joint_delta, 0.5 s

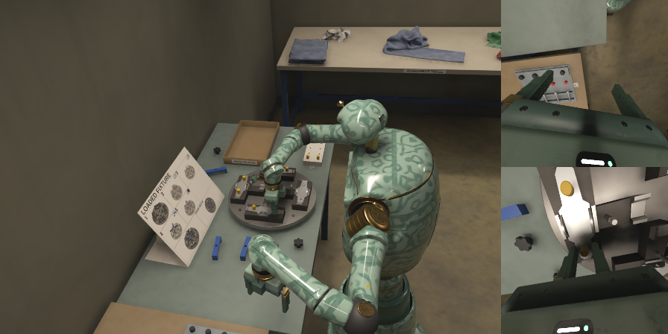R joints 81 25 -81 107 -145 118 40, 433 -70 909, 0 0 -100, 0 -100 0, 28. L joints 132 94 -107 121 -133 132 -131, 341 451 1045, 0 0 -100, -94 34 0, 110. Torso joints 303. Base. Camera 105 1190 2126, 25 -76 -61, -97 -24 -9

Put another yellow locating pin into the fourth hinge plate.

R563597531577561546460500
